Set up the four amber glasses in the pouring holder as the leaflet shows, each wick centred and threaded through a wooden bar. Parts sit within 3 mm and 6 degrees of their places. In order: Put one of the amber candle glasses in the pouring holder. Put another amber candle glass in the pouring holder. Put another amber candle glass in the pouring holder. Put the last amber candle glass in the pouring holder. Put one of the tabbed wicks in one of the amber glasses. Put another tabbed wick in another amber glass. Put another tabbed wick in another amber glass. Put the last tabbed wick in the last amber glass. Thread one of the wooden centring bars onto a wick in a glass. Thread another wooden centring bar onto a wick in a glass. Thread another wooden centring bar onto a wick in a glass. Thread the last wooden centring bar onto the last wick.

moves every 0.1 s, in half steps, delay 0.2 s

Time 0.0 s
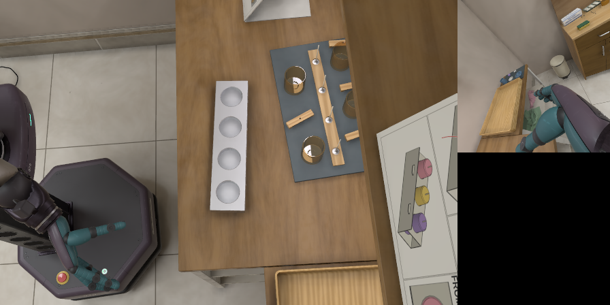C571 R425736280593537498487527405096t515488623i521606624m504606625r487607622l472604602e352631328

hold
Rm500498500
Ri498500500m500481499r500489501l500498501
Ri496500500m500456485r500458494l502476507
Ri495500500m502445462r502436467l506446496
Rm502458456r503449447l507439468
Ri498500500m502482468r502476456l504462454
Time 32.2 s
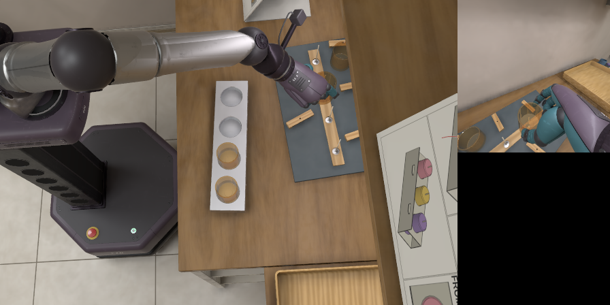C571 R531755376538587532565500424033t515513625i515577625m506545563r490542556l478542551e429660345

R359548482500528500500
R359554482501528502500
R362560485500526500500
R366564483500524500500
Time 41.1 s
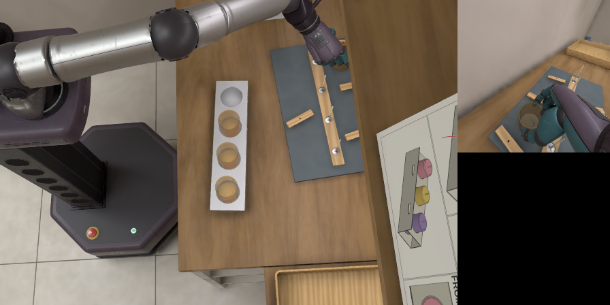C571 R553787415546587519538500408032t515514625i515578625m506544570r490540562l479539556e456701381

Rm500500497r500501497l500500498
hold
Rm500500497l500501498
hold
R498496496m500501498r499501499l500501499
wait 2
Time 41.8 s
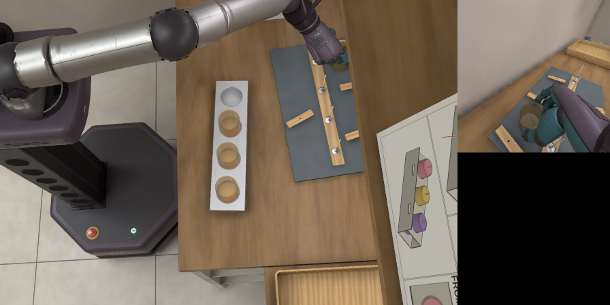C571 R553787415546587519538500408032t515514624i515578625m506544564r490541557l479540551e456701381

R499468498r500501499l500501499
R497438499
R496400497
R491378496
R475368490
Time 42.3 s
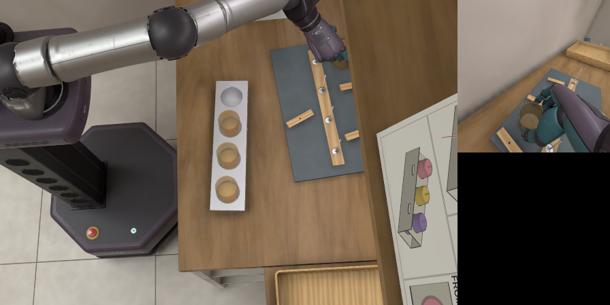C571 R553780415546587519538500408032t515514624i515578625m506545563r490542556l478542551e455697379

R453372483
R422396475
R398422467500502500500e452400441
R379454460e448408441
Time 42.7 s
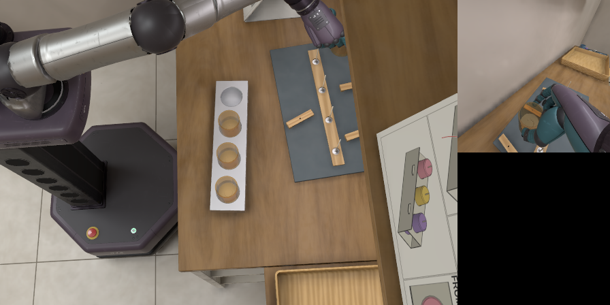C571 R549763414546587519538500408032t515514624i515578625m506545563r490542556l478542550e452686376

R368480457e447420444
R365502454
R363518455498502501500
R366532456499504503500
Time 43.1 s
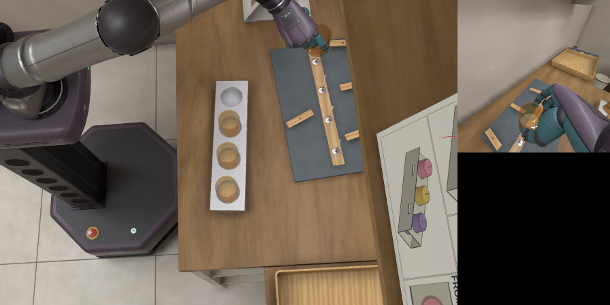C571 R531755408546587519537500407032t515514624i515578625m506545563r490542556l478542550e444671367

R366542458
R368548457501504502500
R371554458
R373560457e488490486
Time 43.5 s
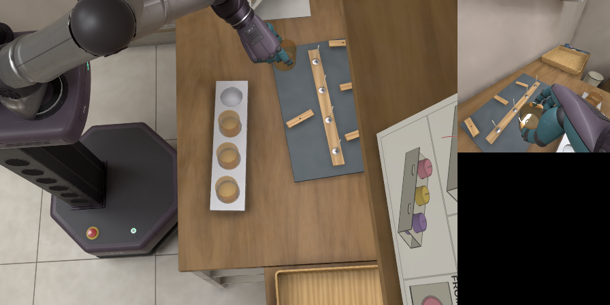C571 R510760402546587518536500407032t515514624i515578625m506545563r490542556l478542550e436662361

R376564460500502500500e501502488
R384568462
R395568466
R419560474501502502500
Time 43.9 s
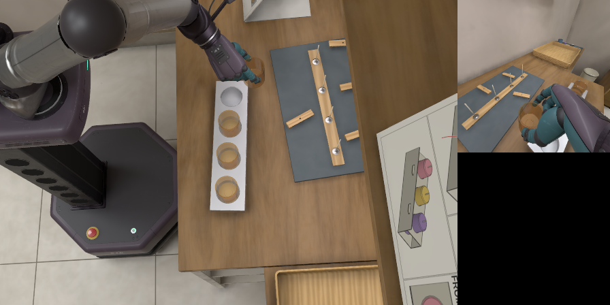C571 R491769396547587517535500406032t515514624i515578625m506545563r490542556l478542550e433659359

R441550481
R465532489
hold
hold
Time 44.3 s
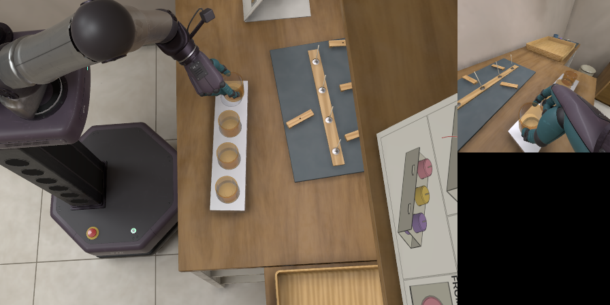C571 R479779392547587517534500406032t515514624i515578625m506545563r490542556l478542550e436663359

hold
hold
hold
hold
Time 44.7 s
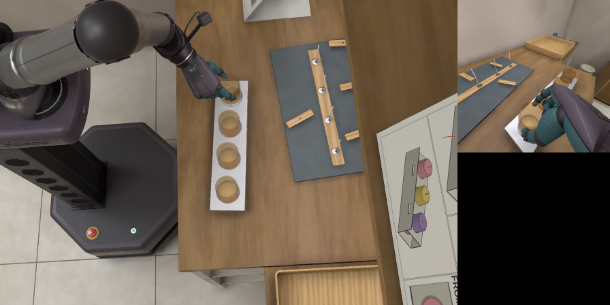C571 R477780391546587517534500406032t515514624i515578625m506545563r490542556l478542550e438664359

R499500498
R499504498
R499510498
R497512499
R497514499
R497514499
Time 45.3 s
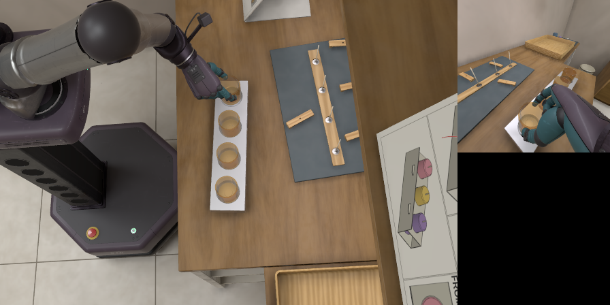C571 R477782391546587517534500406032t515514624i515578625m506545563r490542556l478542550e439665359

R497514499
R499514498
R499514498
R499514498
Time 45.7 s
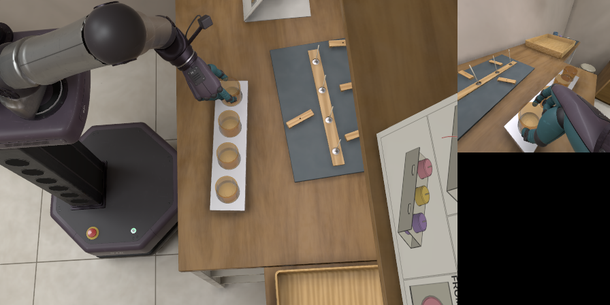C571 R477784391546587517534500406032t515514624i515578625m506545563r490542556l478542550e440667360

R497514499
hold
hold
hold
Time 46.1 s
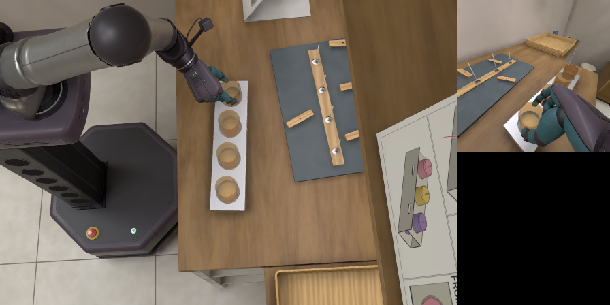C571 R477786391546587517534500406032t515514624i515578625m506545563r490542556l478542550e441669360

Rt501515498i501485498r500501500
Rt500506500i500494500
Rt500499500i500501500r500499500
R499498498t500497500i500503500r500499500
Rt500495500i500505500
Rt500492500i500508500m500499504r500499502l500500503
Rt500494500i500506500m500498507r500499506l500499503
Rt500497500m500498507r500499505l501498506
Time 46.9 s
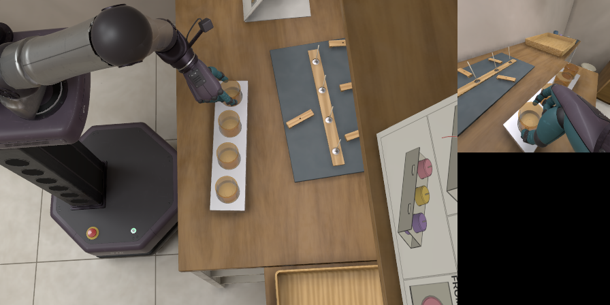C571 R477786391546587517534500406037t515511624i515582626m506545563r490542556l478542550e442669360

R497494499m500500506l500499503
R497472499t500501500m500501504r500500502l501498503
R499448498t500506500i500495500m500501503r500500505l501499504
R509432491499502498500t500511500i500489500l501499504e455446482
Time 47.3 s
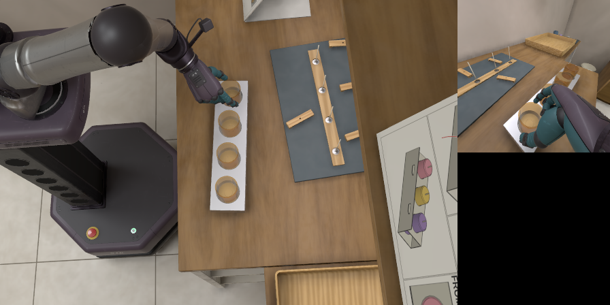C571 R477786391546587517534500406045t515505624i515588626m506543571r490541561l478540556e442669360

R524430481t500511500i500489500m500500501
R553440462500508500500t500510500i500489500
R580450446500514500500t500509500i500487500
R599460434501518502500t500509500i500489500
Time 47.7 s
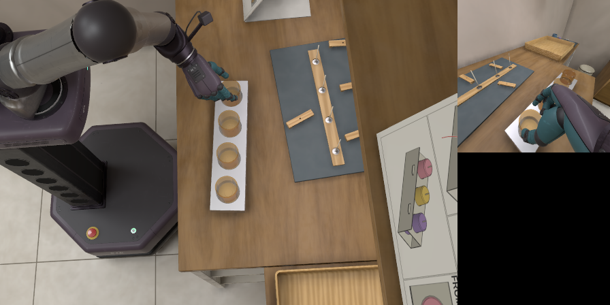C571 R479778390547587516534500406031t515514625i515578626m506544574r490541566l479539560e436662358

R609468427500522500500t500509500
R613474422500524500500t500502499i500495499e503516471
R615478422500526500500t500507498i501490497m500500498r500500498l500501498e516528474
R617482421501526502500t500502499i500497499m499500500r500499500l500500499
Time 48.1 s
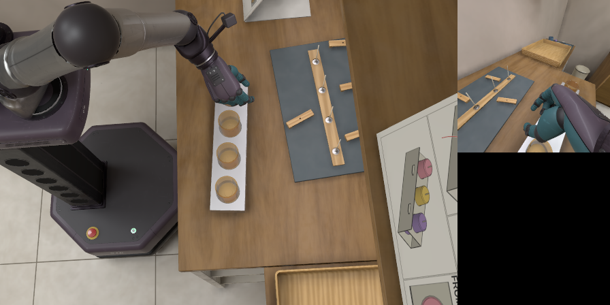C571 R492771381547587513526500403014t515525625i515566626m506543574r490541566l479539560e431659354

R618486422501526502500t500508499i501494499m500500499r500500499l500500499
R618492422500526500500t501511497i502491497m500500497r500500497l500500497
R616496423498526501500t501514497i502488496l501500497
R611502428498522501500t500495502i499508502m500500502r500500502l500500502
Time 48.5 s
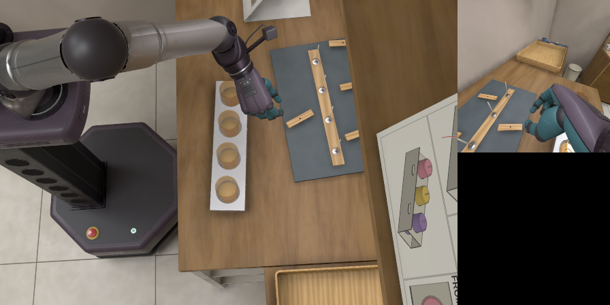C571 R511768369548588506512500401006t515530623i516560624m506543573r490540566l479539559e434663350

R603506434500518500500t499491503m500500502r500500502l500500502
R586512448500512500500m500500502l500500502
R564516463i499504501m500500501r500500501l500500501
R537512479
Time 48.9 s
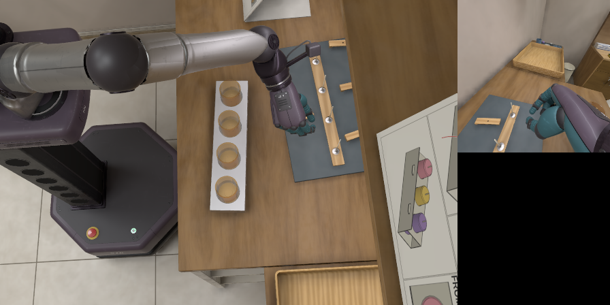C571 R529768357547588500499500400004t515533624i516560625m506543573r490540565l479539559e441672349

R518506491m500500501
hold
hold
hold
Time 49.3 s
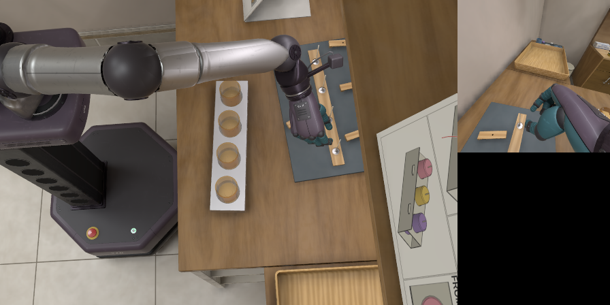C571 R537771353547588498496500400009t515530624i515564626m506543574r490540566l478539560e444679350

R497500499
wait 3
R497500499
hold
hold
R509514495
R519530493t500505500i500495500
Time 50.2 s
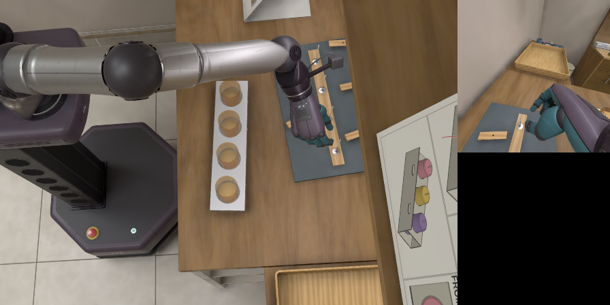C571 R537771353547588498496500400009t515529624i515564626m506543574r490540566l478539560e444679350

R528544493t500503499i500496499m500500499r500500499l500500499
R528548493t500504500i500496500m500500501r499500500l501500500
R524542494i500497499m500500499r500500499l501500499
R516532496i500499500m500500501r500500501l500500501
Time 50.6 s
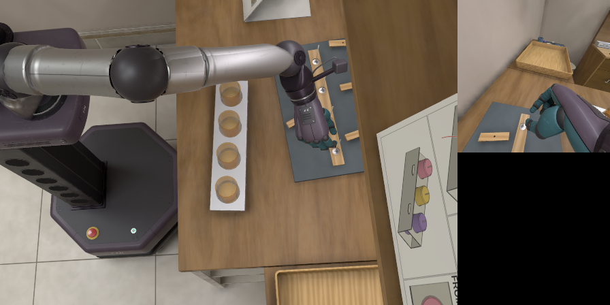C571 R541777352547588498496500400004t515533624i516560625m506543574r490540566l479539559e447684350

R510518497i500497499m500500499r500500499l500500499
Ri500501500m500500501r500500501l500500501
hold
hold
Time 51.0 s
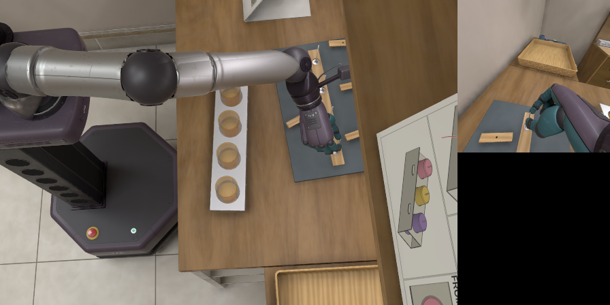C571 R543781351547588498496500400002t515534624i516558625m507543574r490540565l479539559e449688351

hold
R498498501
R501498502t500505500i500497501
hold
Rt500505500i500495500
Rt500505500i501493499
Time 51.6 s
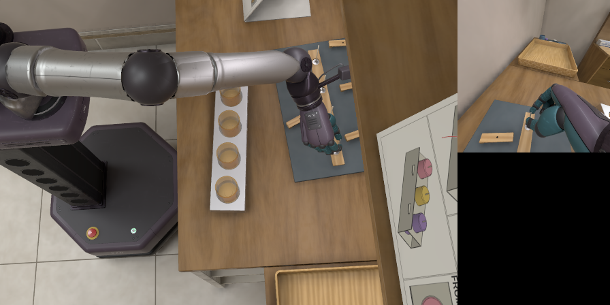C571 R544781351547588498496500400000t515536624i516558626m507543575r490540566l479539560e449689351

Rt500504500
Rt500502499i500497499m500500499r500500499l500500499
Rm500500498r500500498l500500498
Rm500500497r500500497
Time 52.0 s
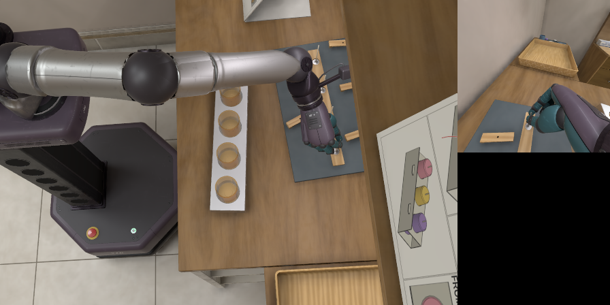C571 R544781351547588498496500400000t515539625i516554626m507543575r490540566l479539560e449689351

Rm500500497l500501498
Rt500503499
hold
R496496500
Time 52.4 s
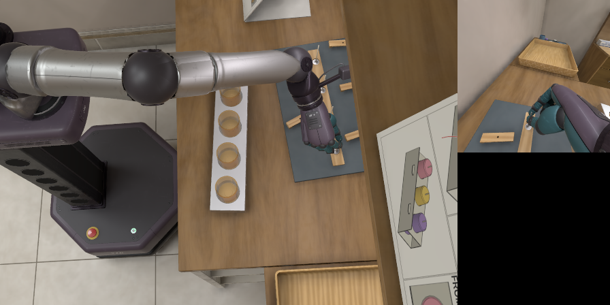C571 R544781351547588498496500400000t515539624i516554625m507544571r490540564l478539558e449689351

R489478496
R478456493499502498500
R448440482499506498500
R415436469500510500500
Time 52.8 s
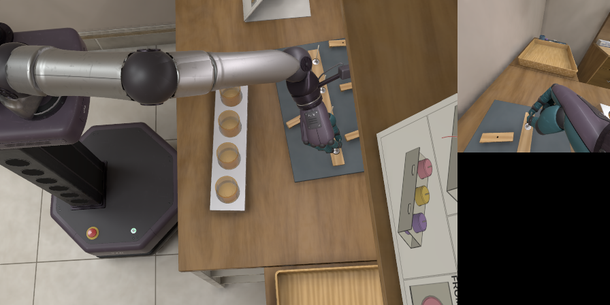C571 R543780351547588498496500400000t515540624i516554625m507544571r490540563l478540557e449688351

R386442457500514500500
R370448452500518500500e430412459
R360456450500520500500e426416461
R357462449501522502500
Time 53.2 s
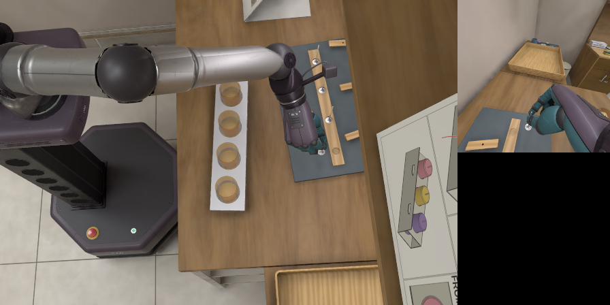C571 R528769346548588495490500400000t515540624i516554625m507544571r490540563l478540557e440673346

R356466450501522502500
R356470450501522502500
R355474448500522500500t501503499i500497499m500500499r500501499l501500499
R355478448500522500500
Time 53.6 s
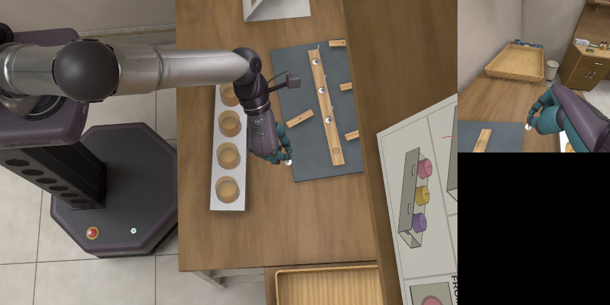C571 R509764339547588491480500402000t515540624i516554625m507544571r490540563l478540557e431664342

R357484449501520502500
R366492452501516502500
R390502459501512502500
R418512470e464482491
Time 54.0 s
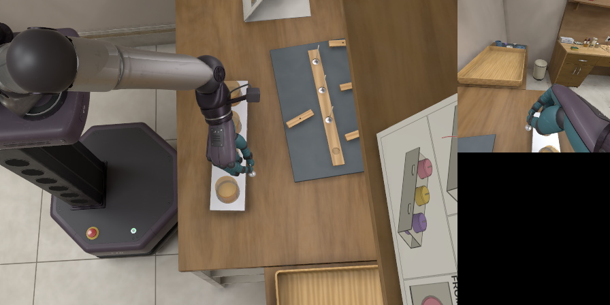C571 R487761331546588486470500405000t515540624i516554625m507544570r490541563l479540556e418653341

R451512482
R473508491
hold
hold
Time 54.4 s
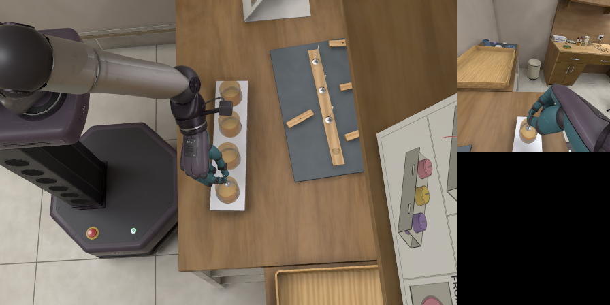C571 R475762326545588484466501406000t515540624i516554625m507544570r490541563l479540556e411648340

hold
hold
R498520501498500501500
R498540501497500499500
R498562501496500500500
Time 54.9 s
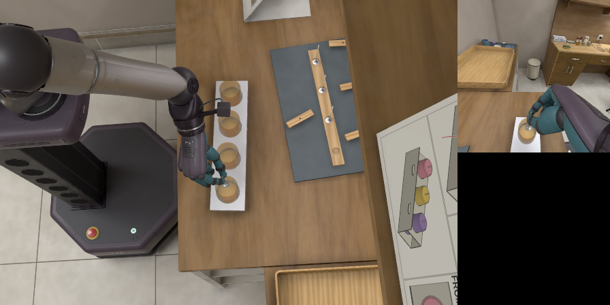C571 R474763326545588484466500406000t515540624i516554625m507544570r490541563l479540556e411649339

R498570501495500498500
R496568502
R496560502
R496546502497500499500
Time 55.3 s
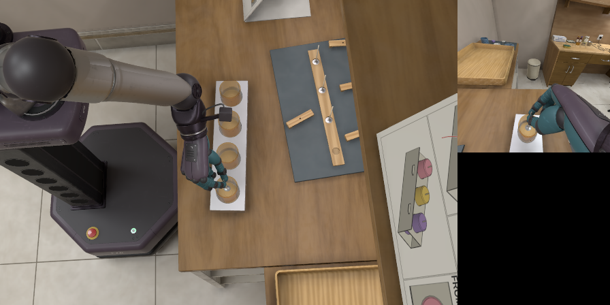C571 R474772326545588482466498406000t515540624i516554625m507544570r490541563l479540556e417654338

R497534499
hold
hold
hold
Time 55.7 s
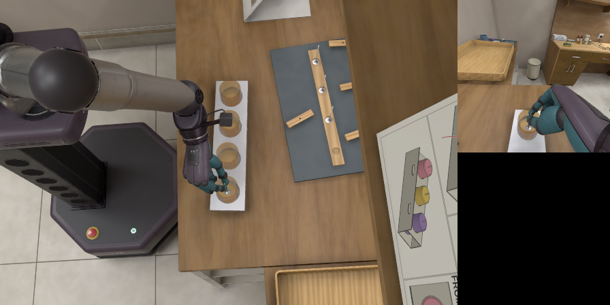C571 R474780326545587481466497406000t515540624i516554625m507544570r490541563l479540556e424661336

hold
R498500501
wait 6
Rt500501500i500499500
Rt499500500i500499500
Rt500498500i500502500
Rt500496500i499504500
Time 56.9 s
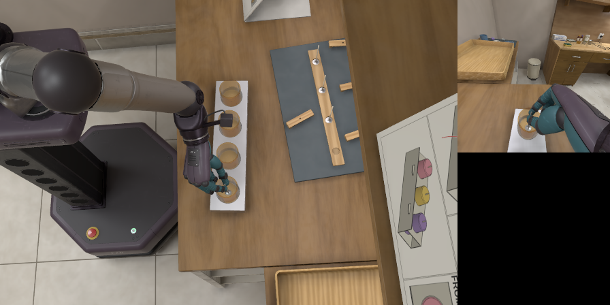C571 R474780326545587481466497406000t515540624i516554626m507544570r490541563l479540556e425661336

Rt501492500i499509500m500500501r500500501l500500501
Rt500493500m500500502r500500502l500500502
Ri499505500
Rm500500502r500500502
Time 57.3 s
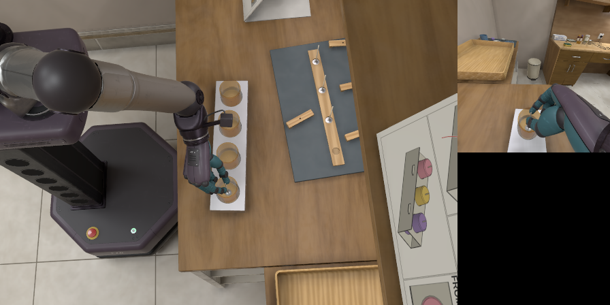C571 R474780326545587481466497406002t515534624i516560626m507544571r490541563l479540557e425661336

Rm500500502l500499501
Rr500499501
hold
Rl500500501
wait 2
R500474500
R504452504t500498501i500501500e470470506
R521440519500496500500
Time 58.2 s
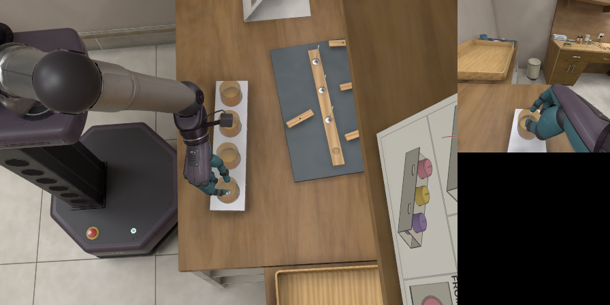C571 R474780326545587481466497406007t515531624i515563626m507544574r490540566l478539560e425661336

R541444537500492500500
R570456559500488500500
R590466576501482502500
R602474585503478501500
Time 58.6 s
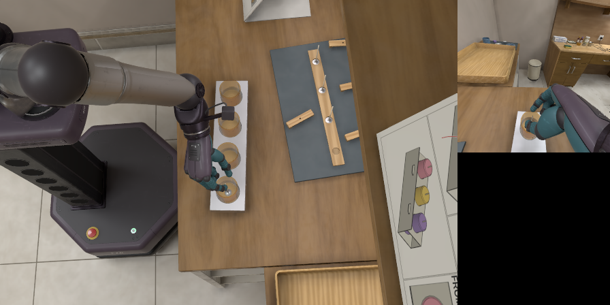C571 R478772329546587482468497405009t515529625i515564626m507544574r490540566l478539560e421656339

R608480589503474501500
R609484591503474501500
R611488590503472501500
R611492590502472499500e550540524
